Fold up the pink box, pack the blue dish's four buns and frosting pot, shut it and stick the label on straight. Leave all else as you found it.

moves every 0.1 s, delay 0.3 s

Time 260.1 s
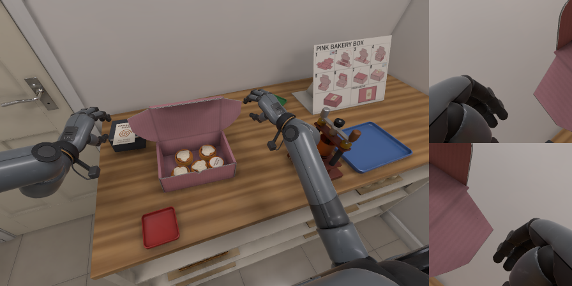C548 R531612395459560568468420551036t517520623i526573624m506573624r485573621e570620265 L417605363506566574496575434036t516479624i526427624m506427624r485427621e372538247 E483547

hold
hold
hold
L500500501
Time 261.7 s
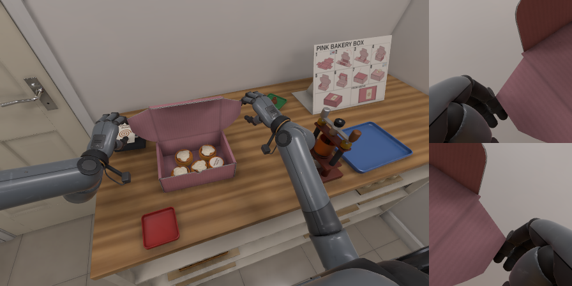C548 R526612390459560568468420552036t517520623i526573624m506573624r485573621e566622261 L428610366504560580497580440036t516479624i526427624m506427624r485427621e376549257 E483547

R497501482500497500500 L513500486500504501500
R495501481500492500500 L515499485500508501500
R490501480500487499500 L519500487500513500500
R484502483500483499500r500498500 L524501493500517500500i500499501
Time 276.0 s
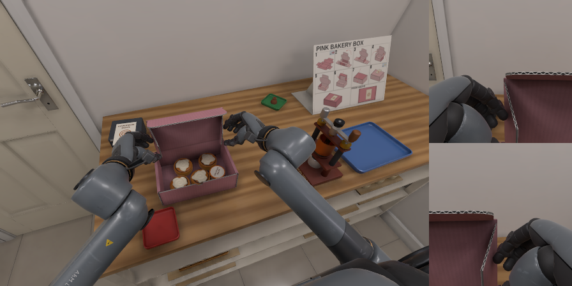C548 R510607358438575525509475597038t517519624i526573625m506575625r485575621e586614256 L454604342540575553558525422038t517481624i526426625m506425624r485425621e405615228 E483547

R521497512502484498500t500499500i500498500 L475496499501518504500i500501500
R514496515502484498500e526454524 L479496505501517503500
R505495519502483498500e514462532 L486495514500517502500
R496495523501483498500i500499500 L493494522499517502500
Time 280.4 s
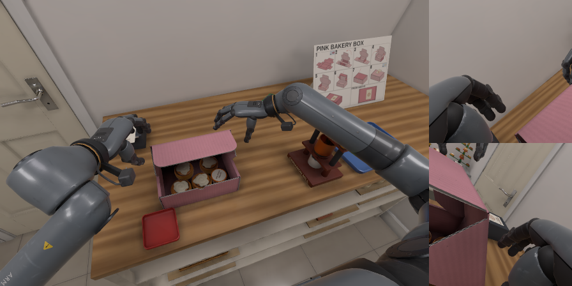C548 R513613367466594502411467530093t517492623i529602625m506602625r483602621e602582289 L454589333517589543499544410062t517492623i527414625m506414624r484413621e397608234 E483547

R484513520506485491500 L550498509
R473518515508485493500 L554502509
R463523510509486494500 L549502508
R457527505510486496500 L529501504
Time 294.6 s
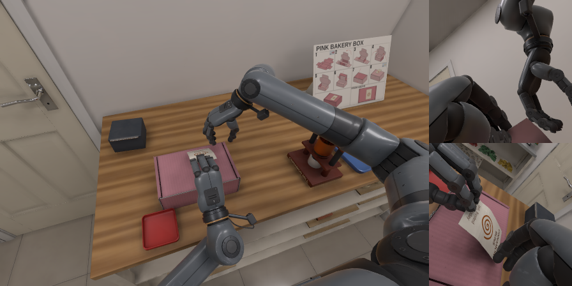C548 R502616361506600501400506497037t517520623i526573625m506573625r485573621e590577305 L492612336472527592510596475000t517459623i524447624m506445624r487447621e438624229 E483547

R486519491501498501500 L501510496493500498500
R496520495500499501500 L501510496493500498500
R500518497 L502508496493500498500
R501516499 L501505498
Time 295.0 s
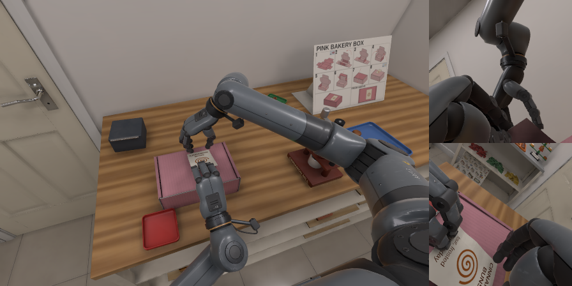C548 R486619356503600504401503487037t517520623i526573625m506573625r485573621e580582310 L492616334471534590514594469000t517459623i524447624m506445624r487447621e440625225 E483547

R500514500
R500511501
Rm500501500
Ri500503501 L500500501
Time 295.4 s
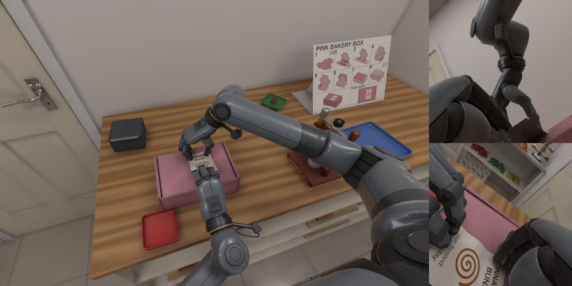C548 R484626355501600504401502486036t517520623i526572624m506573625r485573621e579585308 L493620332472542586516591461000t517459623i524447624m506445624r487447621e441625222 E483547

Rm500502500
Rt500501500i500504501 Lt501495499i500504499
Lt500498500i500501500m500501500
Rt500501501 Lt500501500i500499500m500499500r500499500
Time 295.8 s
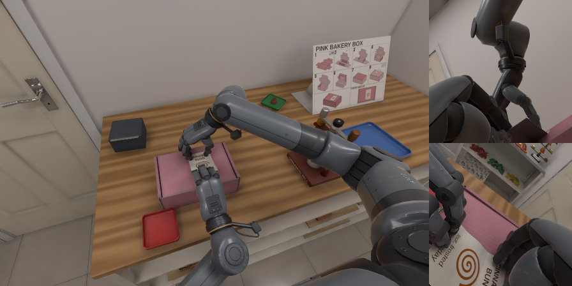C547 R484627355500600504401501486036t517520623i526571624m506572624r485573621e579586309 L493620333472542586516591461000t517460623i524447624m506445624r487447621e441625223 E483547

Ri500505502 Lt500501500i500499500m500498500r500498500
Rt500501501 Lt500502500i500498500m500498500r500497500
Ri500506501 Lt500502500i500497500m500497500r500497500
Rt499501500m500499500 Lt500506500i501494500m500494500r499493500
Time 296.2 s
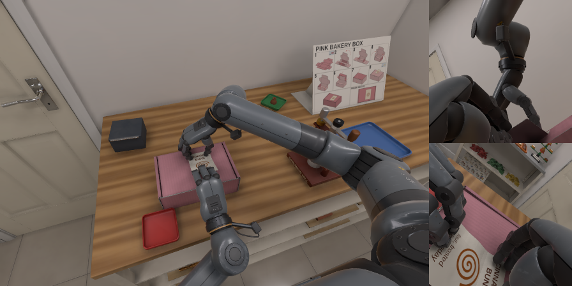C547 R484627355501600504401501486036t517520624i526571624m506574624r485573621e579586309 L493620333472542586516591461000t517461624i524446624m506445624r487447620e441625223 E483547

Lt500508499i501493500r499493500
R501511501i501506501 Lt500508499m500496500
Ri501507501
hold
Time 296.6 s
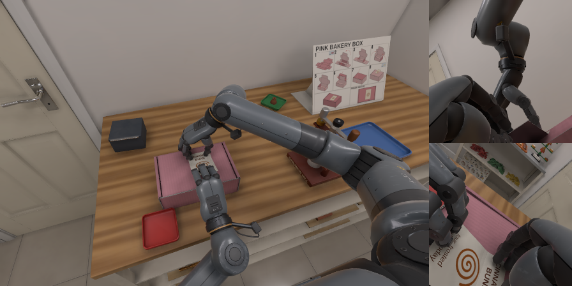C547 R484626355501600504401501486035t517521624i526572625m506574624r485573621e579586309 L493620333472542586516591461008t517466624i525442624m506440624r486441620e441625223 E483547

Rt499500499 Lt501501500
Lt501500500r500499500
Ri501508501 Lt501499500
Lt501498500
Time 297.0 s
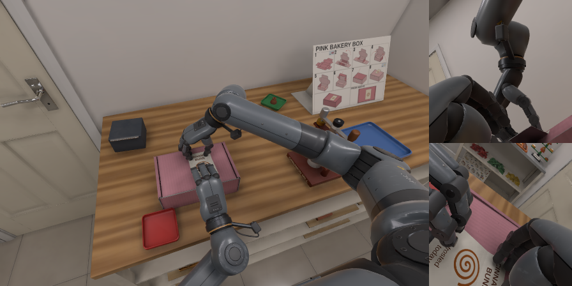C547 R484626355501600504401501486035t517521624i526572624m506573624r485573621e579586309 L492620333472542586516591461018t516472623i525438624m506437624r486438620e441625223 E483547

L500500500t500497500
L502499493
L503498485
Rt500499501i501509502 L498495478
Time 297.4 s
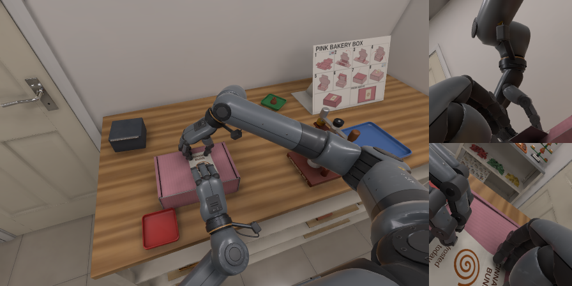C547 R484627355500600504401501486035t517521623i526572624m506573624r485573621e579586309 L493620333472542586516591461017t517472623i525438624m506437624r486437621e441625223 E483547

R501509500 L490492475
R502500498 L475488474
R504491494 L462485475499500500500
R506490482 L453484479498502500500
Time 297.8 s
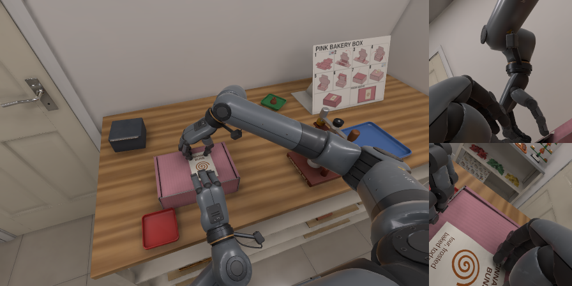C547 R484627355500600504401501486035t517521623i526572624m506573624r485573621e579586309 L493618326472542586516591461016t517470623i525438624m506437624r486437621e440625219 E483547

R508495472i500496499 L450486483497504500500
R507507477i499493499e514499490 L447489491494507499500
R503515491 L446492498493509499500
R501513499 L444493503492509500500
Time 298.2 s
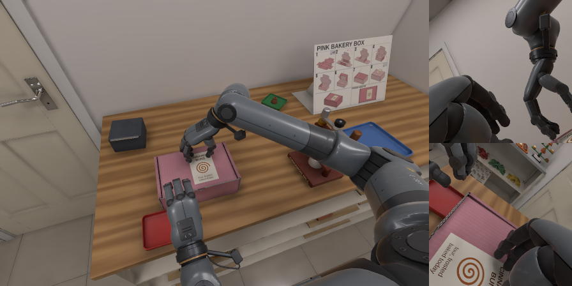C548 R487624349501600504401502486041t517520624i527581626m506573624r485573621e583585306 L476612314475545586515589458016t517470623i525438624m506437624r486437621e426622205 E483547

R500505500 L444494503492509500500
R502497497 L445494503492510499500
R504490491 L450494503492509499500
R506490483 L470495501495505500500
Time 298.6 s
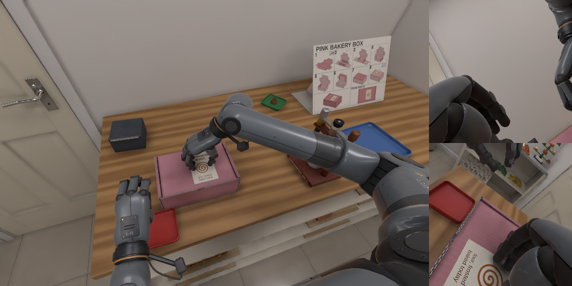C548 R488627345501600504401501486037t517520624i526573625m506573624r485573621e587585304 L452609314486554583509584446016t517470623i525438624m506437624r486437621e403609196 E483547

R508498476 L490498499
R506509482
R503515493
R500512499
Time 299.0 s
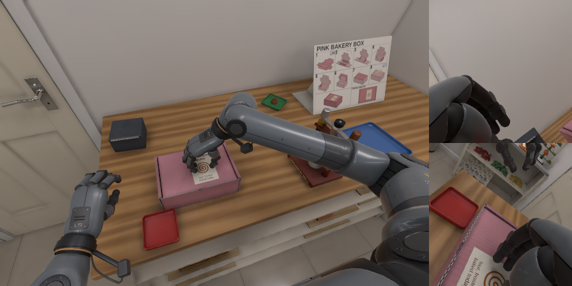C548 R490624340502600504401502486037t517520624i526574625m506573624r485573621e590584302 L436608314496562578504578438016t517470623i525438624m506437624r486437621e385588191 E483547

hold
Ri500501500 L499501501
Rt500501499
hold
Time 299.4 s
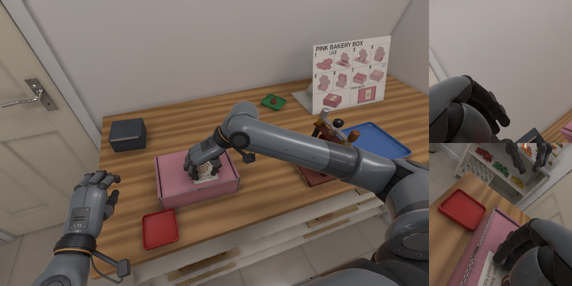C548 R490627337501600504401501486037t517520624i526572625m506573624r485573621e591585299 L436608314495562578504579438016t517470623i525438624m506437624r486437621e385589191 E483547

Ri500502500
hold
L500500502
Ri500502501
hold
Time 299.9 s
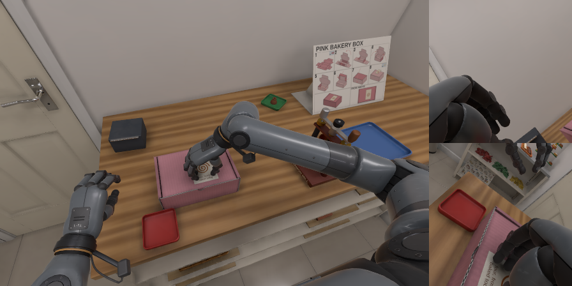C548 R490627337501600504401501486036t517520623i526572624m506573624r485573621e592585299 L436608315495562578504579438016t517470623i525438624m506437624r486437621e385589191 E483547

Ri500503501
hold
R505495504500501499500t500494500i501510501m500507500r499506500 Lt500507500i501493500m500493500r499493500
R511478509500502499500t500488500i502518500m500512500r499511500 Lt500512500i501487500m500487500r499490500
R518467518500504500500t500483500i502518499m500516500r499516500 Lt500516500i502483500m500486500r499486501
R528471528499506500500i501510499m500512500r499513499 L500500499t500518500i502482500m500485500r499487501
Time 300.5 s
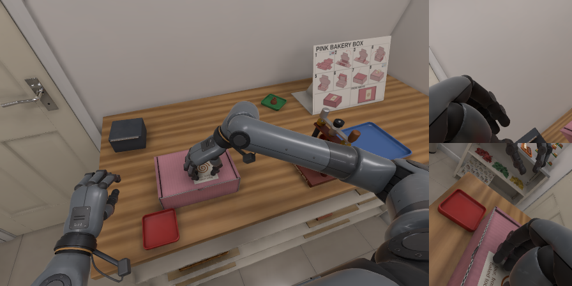C548 R490627337501600504401501486036t517520623i526572624m506573624r485573621e592585299 L436608315495562578504579438016t517470623i525438624m506437624r486437621e385589191 E483547

R534478533498508500500i500503500 Lt500518500i502483500m500483500r499485501
R536481536498508500500t500497500 Lm500487500r499486500
R535481536499508500500 Lt500506500r499491499
R535481536499508500500
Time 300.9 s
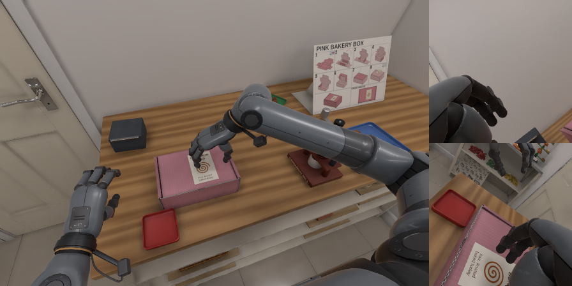C548 R498617344501600503400501492069t517505623i528592624m506589624r484589621e596579299 L436608315495562578504579438048t517486623i527420624m506422624r485422621e385589191 E483547

R527485527499507500500
R513492513
hold
hold
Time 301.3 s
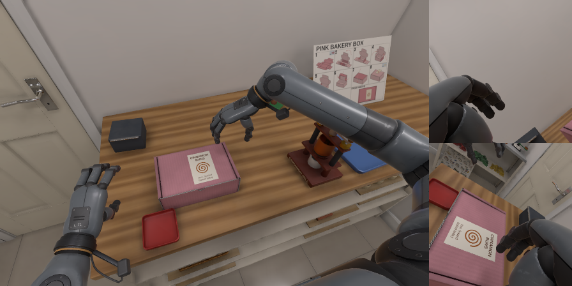C548 R512609357501600501400501503073t516502623i528592625m506591624r483592621e600573298 L436608315495562578504579438072t517498623i528409624m506409624r483409621e385589191 E483547

hold
hold
hold
R499501500
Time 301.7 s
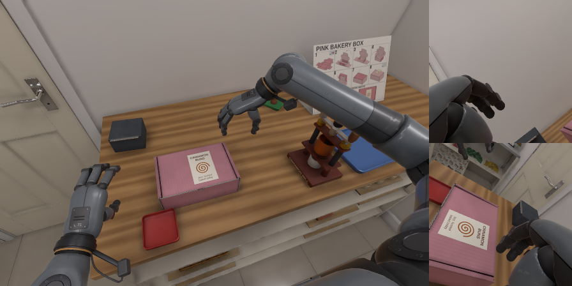C548 R517606362501600500400501507073t516502623i528591625m506591624r483592621e600572298 L436608315495562578504579438072t517498623i528409624m506409624r483409621e385589191 E483547

L500500499
hold
hold
hold
hold
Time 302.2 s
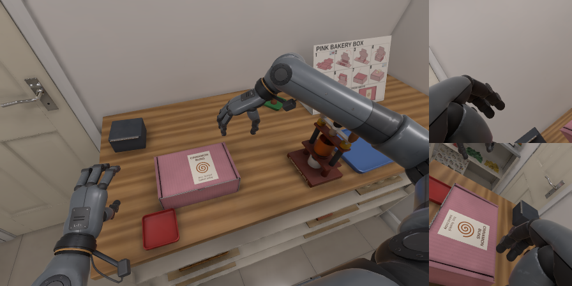C548 R517607362501600500400501507073t516502623i528591625m506591624r483592621e600572298 L436608314495562578504579438072t517498623i528409624m506409624r483409621e385589191 E483547

hold
hold
hold
hold
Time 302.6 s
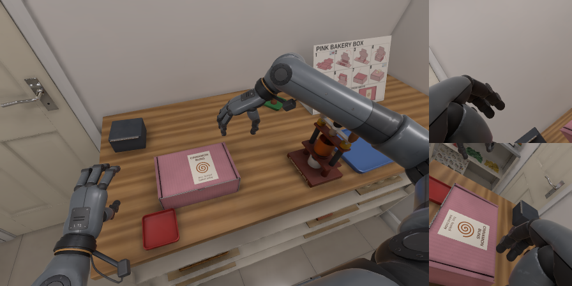C548 R517607362501600500400501507073t516502623i528591625m506591624r483592621e600572298 L436608314495562578504579438072t517498623i528409624m506409624r483409621e385589191 E483547

hold
hold
hold
hold
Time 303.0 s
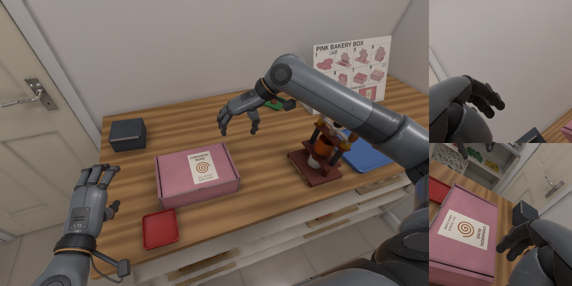C548 R517607362501600500400501507073t516502623i528591625m506591624r483592621e600572298 L436608314495562578504579438072t517498623i528409624m506409624r483409621e385589191 E483547

done
